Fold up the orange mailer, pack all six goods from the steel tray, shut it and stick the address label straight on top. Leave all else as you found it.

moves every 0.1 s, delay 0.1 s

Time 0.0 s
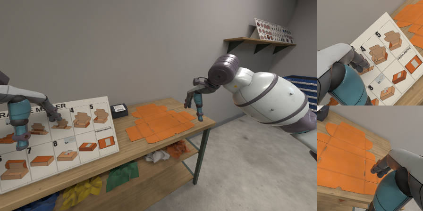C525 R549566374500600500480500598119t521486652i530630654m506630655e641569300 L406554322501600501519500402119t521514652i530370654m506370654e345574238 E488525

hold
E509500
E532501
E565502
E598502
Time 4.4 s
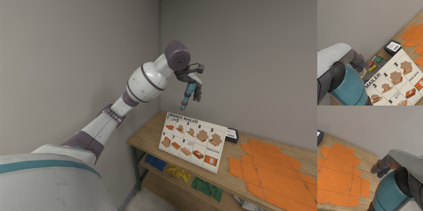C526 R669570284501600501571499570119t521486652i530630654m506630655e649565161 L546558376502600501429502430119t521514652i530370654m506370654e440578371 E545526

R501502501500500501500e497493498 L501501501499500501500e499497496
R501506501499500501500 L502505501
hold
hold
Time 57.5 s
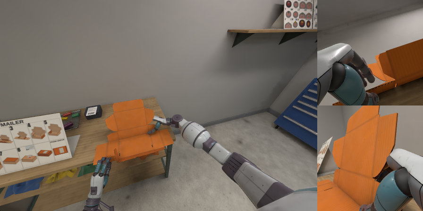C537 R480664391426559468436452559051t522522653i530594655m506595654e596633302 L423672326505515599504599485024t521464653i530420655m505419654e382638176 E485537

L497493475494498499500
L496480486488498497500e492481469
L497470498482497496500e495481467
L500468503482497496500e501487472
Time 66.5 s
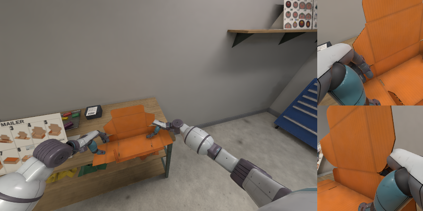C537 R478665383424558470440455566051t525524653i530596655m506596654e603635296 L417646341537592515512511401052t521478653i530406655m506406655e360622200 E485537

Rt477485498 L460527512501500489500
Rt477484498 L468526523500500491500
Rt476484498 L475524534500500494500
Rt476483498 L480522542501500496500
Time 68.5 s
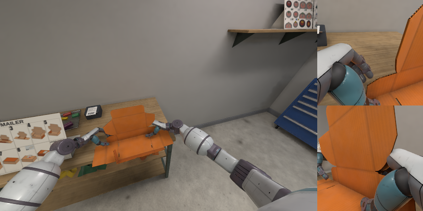C537 R478667383424559472440454565032t525535652i530588655m506588654e603636294 L412663367561577519517511402052t521478653i530406655m506406655e371632217 E485537

Rt496492502m500501501
Rt496495501i500497499m500499500
Rt496499500i500495499
R501505499i500495499m500498499
R500506499t496500500i500493499m500497499
R500507499m500497500
R500508499
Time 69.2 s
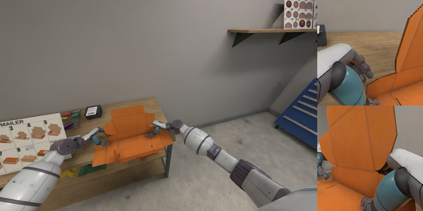C537 R478667383424559471440454565028t526537651i529587654m506585653e602636294 L412663367561577519517511402052t521478653i530406655m506406655e371632217 E485537

R500508499t496497501i500495499
Rt495495502i500496500m500501501
Rt495493502i500497500
Rt495492502
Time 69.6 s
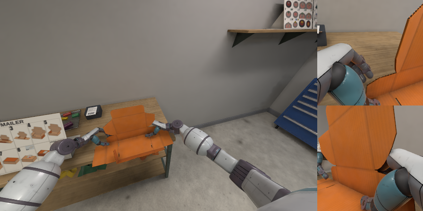C537 R478667383424559471440454565027t527539651i529587655m506585654e602636294 L412663367561577519517510402052t521478653i530406655m506406655e371632217 E485537

Rt494491502i500497500m500501500
Rt494490502 L500501497500501501500t500503500i500497500m500497500
L500501493500503503500t500507500i500493500m500493500
L500501490500504503500t500510500i500491500m500490500
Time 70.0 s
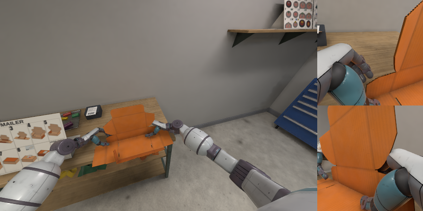C537 R478667383424559471440454565028t527538652i529587655m506586655e602636294 L412663366561578518515511402055t521480653i530404655m506404655e370631216 E485537

L500501490500504503500t500510500i500490500m500490500
L500501490500505503500
Ri500498500 L500501490500505503500
L500501490500505503500
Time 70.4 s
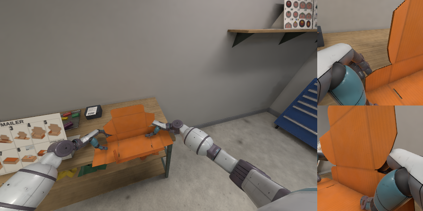C537 R478667383424559471440454565028t527538652i529588655m506586655e602636294 L412663361557581514507512401077t521491653i530393655m506393655e367629214 E485537

L500501490500505503500
Ri501498499 L500502492503503503500
Rt494490502 L501505494508502502500
L501506496510502500500
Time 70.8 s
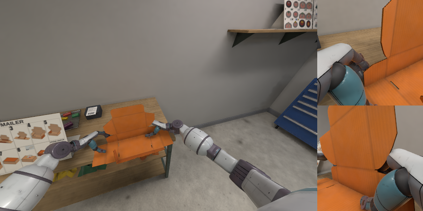C537 R478667383424559471440454565028t528538652i530588655m506586655e602636294 L412664357554583514502516401077t521491653i530393655m506393655e366628209 E485537

L500505498510501500500t500498500
L501507498509500500500t499496500i500504500m500504500
L502508497506500500500m500505500
L503508497505501499500t497493500i500499500m500505500
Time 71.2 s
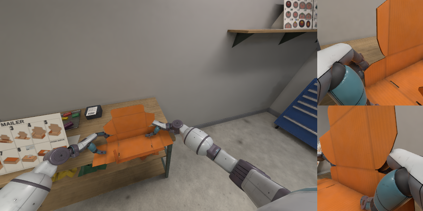C537 R478668384424559472440454565028t527539651i530588655m506586655e602636295 L411664356554581524500528404074t525489653i530394655m506395655e367629205 E485537

L503508498505501499500i500498500m500505500
L503508498506501500500t497495501m500505500
R499506499 L503506497506502500500t496496501m500505500
L504507497506504500500m500505500
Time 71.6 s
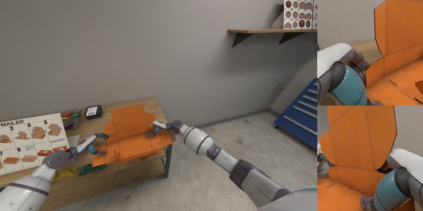C537 R478667384424559472440454565027t527539651i530588655m506586655e602636295 L411664354555579527498533406064t526481653i530392655m506402655e368630203 E485537

L505507498506505501500t496498500
L505507498506507501500t496498500i501500500m500505500
L506507498507509501500t495498500
L506507499507511502500t495498500m500505500
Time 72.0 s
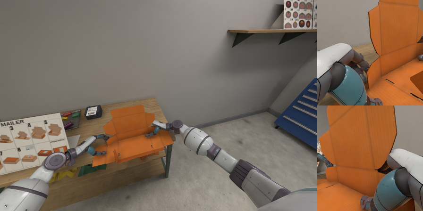C537 R478667384424559472440454565027t527539651i530588655m506586655e602636295 L412664353556578527489539408056t526477653i530392655m506407655e369631202 E485537

L506507499506512503500
L506507500506514504500t496499500
L506507500506515504500
L507506501506516505500t496504501i500501500
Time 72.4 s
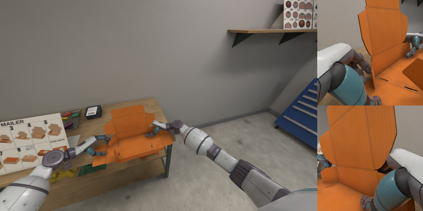C537 R478667384424559472440454565027t527539651i530588655m506586655e602636295 L413664351556580522470544416051t526472653i530391655m506411655e370632207 E485537

L507506501506517506500t496494499i500508500m500504499
L506506501504514505500t497484497i500515500m500507498
Lt498477494i500518499m500509497
Lt499478494i500515498
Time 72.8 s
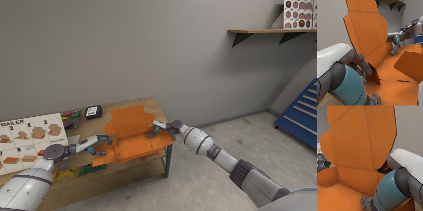C537 R478667383424559471440454565028t528539651i530588655m506586655e602636294 L416666350554583516450546426025t523458650i530406654m506418653e371632213 E485537

Lt500490497i500510498m500502499
Lt498522506i500501501m500491503
L500501500
R500500500500500500500 L500500500i501497502
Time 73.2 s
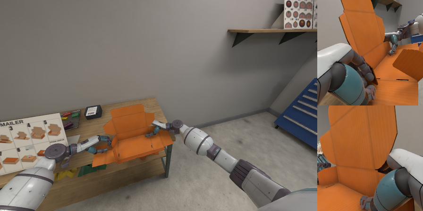C537 R478667383424559471440454565028t528538652i530588655m506586655e602636295 L416665351554583516450547427024t523459651i529414654m506415654e371632213 E485537

L500502500t498513502i501498501m500498500
R500502500 Lt498512502i501498501
Lt497513502
Lt497514501
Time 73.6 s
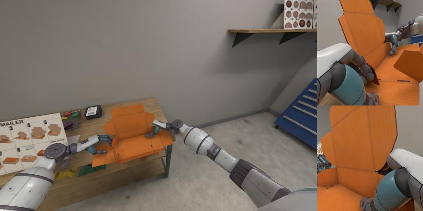C537 R478667383424558471440454565031t527535653i530587655m506586655e602636295 L416665351554583516450547427033t523465652i530412655m506411654e371632213 E485537

Lt497515501
Lt497516502i499499500
Lt497517502
L498506498t496518502
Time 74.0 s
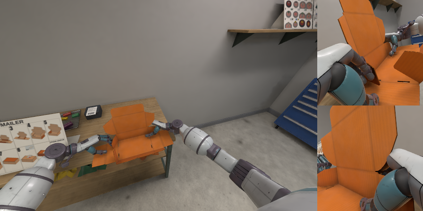C537 R478667383424558471440454565031t527535653i530587655m506586655e602636295 L416664351554582516451547427035t523467652i530412655m506411654e371632213 E485537

L498507498t496519502
Lt496521502
Lt495522502i500499499
Lt495523502
Lt495524502
R500505500 Lt495525502i501499500
R500507500 Lt495527501m500499500
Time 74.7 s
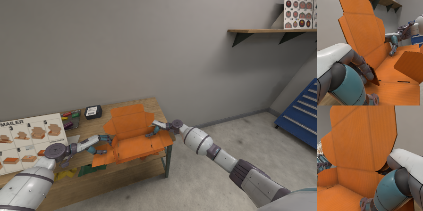C537 R478667383424558471440454566031t527535653i530587655m506586655e601636295 L416664351554582516451547427035t523467652i529411654m506411654e371633213 E485537

R500508500 L499507497498498500500t495532500i501495500m500496500
R500509500 L501506496496493499500t495536500i500492500m500495500
R500509500 L504506495493487497500t495537499i500492500m500496500
L507505493490482496500t495536499
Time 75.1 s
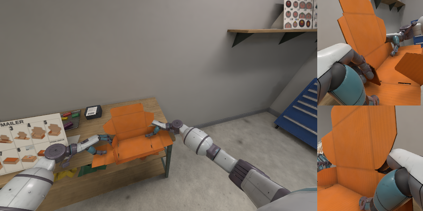C537 R478668384424558471440454566029t530536652i530587655m506586655e601636295 L416664351554582518457545422045t521472653i530406654m506407654e370632209 E485537

L510505492488480495500t499521501
L512505492488479495500t501497500i500506500m500503499
L515506493490478495500t504481498i500513499m500506499
L521504495494477495500t507471495i500517497m500508498
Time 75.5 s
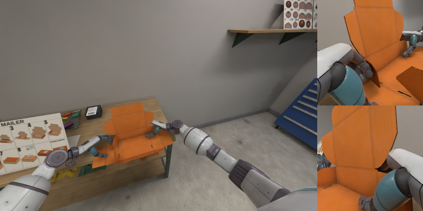C537 R479668384424558471440455566029t530537652i530587655m506586655e602636295 L420663348554582519485531406052t517479653i530407654m506408654e366628201 E485537

L523499499497477496500i500513498
L523497501497478497500t500514502i500489502m500494501
L524499504497478498500i500482503e558545490
L528500509499477500500i500481502e562543499
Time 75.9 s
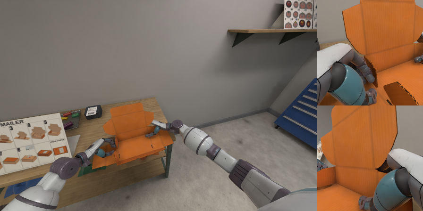C537 R478668384424558471440454566029t530537652i530587655m506586655e601636295 L431663348550581532522524405043t522472653i530409654m506408654e383642194 E485537

L530499515500478502500i500489501e564539507
L527499521503482506500e563534515
L521500525505487508500t500501500
L512502517503493506500i501500499
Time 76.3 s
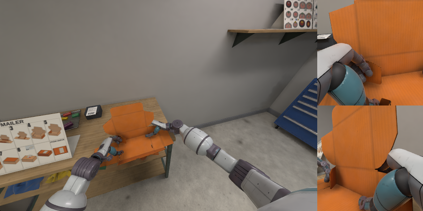C537 R478667384424558471440454566029t531536652i530587655m506586655e601636295 L440663355537582544542528414055t521478653i530399655m506406654e408657199 E485537

L502501505i501502499
L485498489496502501500i500504499
L473496479491505500500i500505500
L479496484493504500500i500504500e450476496
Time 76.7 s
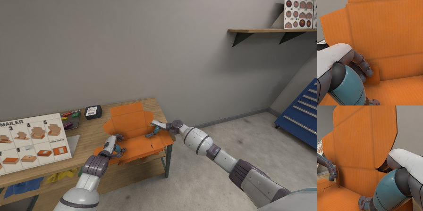C537 R478667383424558471440455566030t531536652i530587655m506586655e601636295 L438662354533584543543528414054t521478653i530402654m506406654e402654198 E485537

L492500494e458478501
Li500501500e465480505
Le468480506
Le469479507
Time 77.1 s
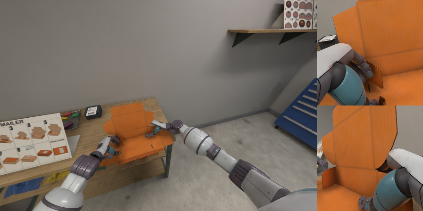C537 R478668384424558471440454566030t531536652i530587655m506586655e601636295 L434662351534586539541524412052t521478653i530406654m506406654e387645200 E485537

Le471479508
Le472479508
Le474479509
Le475479510
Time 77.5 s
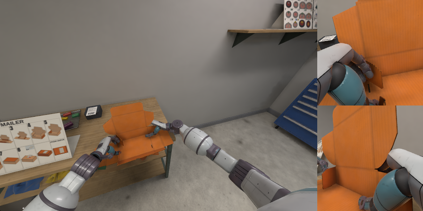C537 R478668384424558471440455566030t531536652i530587655m506586655e601636295 L434662351533586539541524412052t521478653i530406654m506406654e375636203 E485537

Le476478510
L493500494498501500500t500504500i499496500m500496500e474474504
L480498479495502501500t501508500i499491500m500493500e468465490
L474499466496502503500t501510500i500490500m500490500e471466473
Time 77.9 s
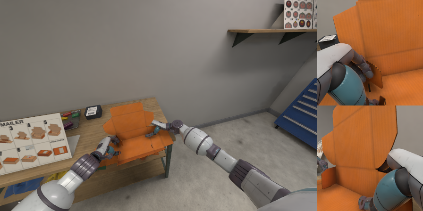C537 R478668384424558471440455566030t531536652i530587655m506586655e601636295 L432661349533587537540522411056t521480653i530404654m506404654e363625203 E485537

L480503459502499505500t500511500i500490500m500489500e486480457
L490508458508496507500t500511500i500490500m500489500e501494450
L499510461513495508500t500509500i500492500m500492500e509501451
L503511465515494509500t500505500e514504455
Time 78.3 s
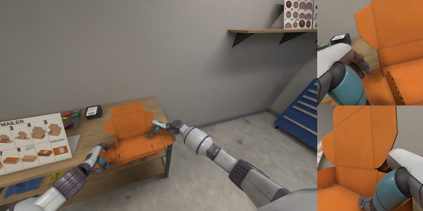C537 R478668384424558471440455566029t531536652i530587655m506586655e601636295 L425663332525587543540531414084t521494653i529390654m506390654e361620184 E485537

L504512467515493509500e517506459
L504512468515493508500e525512457
L505514468515494508500e536518452
L504520470516494509500e545522453
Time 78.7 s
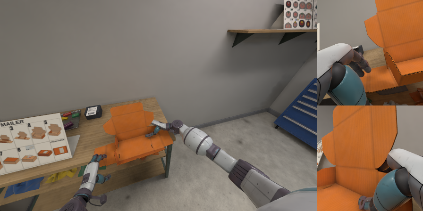C537 R479668384424558471440455566029t531537652i530587655m506586655e602636295 L425667317510577563543554427090t521497653i529387654m506387654e371624165 E485537

L503529475515493509500e544522465
L504540481514494508500e539523481
L504549491513495508500e535526496
L502549501511496507500
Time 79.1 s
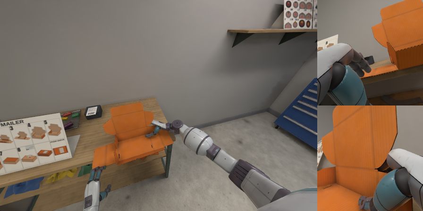C537 R478668384424558471440454566029t531537652i530587655m506586655e601636295 L426680308495562578540573445090t521497653i529387654m506387654e387633156 E485537

L497533515508498505500
L493518527505499503500
L489508535504498502500
L490504531
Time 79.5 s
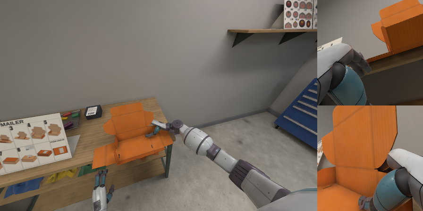C537 R478668384424558471440454566029t531536652i530587655m506586655e601636295 L424692316488551585536582456090t521497653i529387654m506387654e394642165 E485537

L494501517501500500500
L499500504500500500500
L500500500m500499500
hold
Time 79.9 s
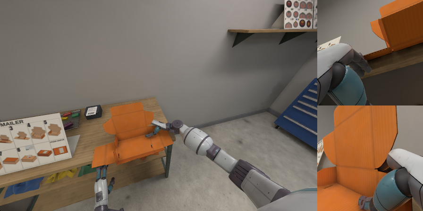C537 R478668384424558471440454566029t531537652i530587655m506586655e601636295 L422692322487550586536583458090t521497653i529387654m506387654e394644168 E485537

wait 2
L500501501
L500501502
Lm500499501
hold
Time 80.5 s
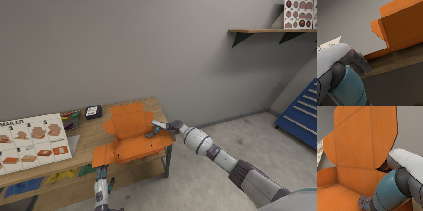C537 R478668384424558471440454566029t531537652i530587655m506586655e601636295 L422692323487550586536583458090t521497653i529387654m506386655e394644169 E485537

hold
R500507499504500500500
R500507498506500501500
R500507498507500501500 L499499500500501499500m500500499
R499507499507500501500 L499496500500502498500
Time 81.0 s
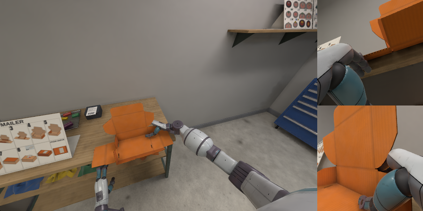C537 R479668383423558475441449562029t532538652i530587655m506586655e601638293 L422692323488550586537583457090t521497653i529387654m506387655e394643169 E485537

R499508499506500501500 L498485499501505496500
L497473498501509492500
R499508500503500500500 L500465500499509486500
L505462503496506481500
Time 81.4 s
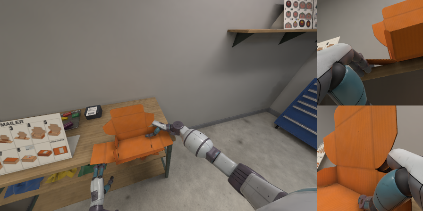C537 R479668384422558477441446560028t532538652i530588655m506586655e600639292 L422682322503550586542578454089t521497653i529388655m506387654e385636166 E485537

L510462506493502479500e489489494
L513465507490499482500i501498500e492494500
L510479505493499489500i501497500
hold
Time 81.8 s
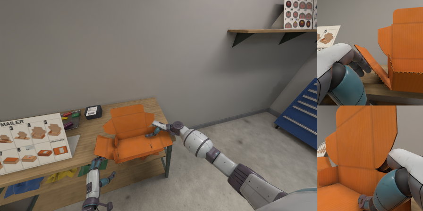C537 R478668383422558477442446561028t533538652i530588655m506586655e599639291 L427668324517557580559559445090t521497653i530388655m506386654e381633166 E485537

L499500501
L499500501
Li501499500
hold
L497506497500500503500
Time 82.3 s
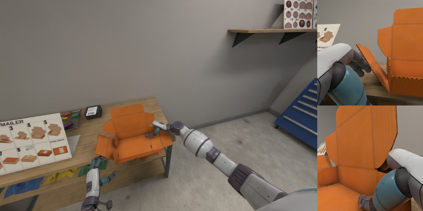C537 R479668383422558477441446561028t533538652i530588655m506586655e600639291 L428668324517557580560559445090t521497653i530386655m506386654e381633165 E485537

L491517491501499508500
L489521484503500510500
L491518479504504507500
L494510477504510503500
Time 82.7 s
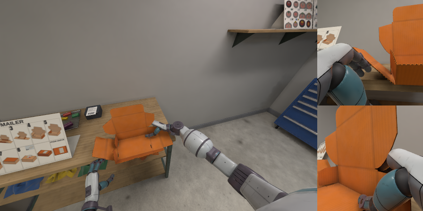C537 R478668383422558477441446560028t533539652i530588655m506586655e600639291 L423675317512555582552567447091t521497653i530386655m506386654e381631160 E485537

L498504474505515499500i500501500e465464495
L499491478502516495500i499501500e460458500
L499473488497514492500e460455502
L500458500492511491500e461454506
